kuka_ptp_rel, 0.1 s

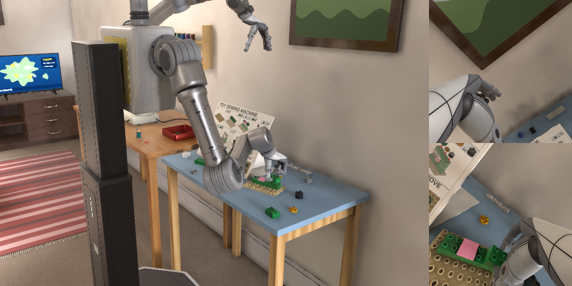R joints 4 27 -37 111 1 -67 41, 521 -203 47, 0 0 -100, 100 10 0, 14, tips 16 29 122, 19 70 123, 7 48 68, -12 47 61. L joints 110 51 -79 95 -99 79 -110, 621 44 555, 0 0 -100, -100 0 0, 104, tips 9 10 133, 25 -112 135, 6 -113 135, -11 -113 131. Torso joints 816. Base. Camera -512 -1299 687, 53 79 -31, 83 -56 -1

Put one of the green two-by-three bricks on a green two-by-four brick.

R: PTP_REL {A1 0.60, A2 0.62, A3 -0.43, A4 -0.34, A5 1.19, A6 0.84, A7 -0.96}
R: GRIP(0.0)
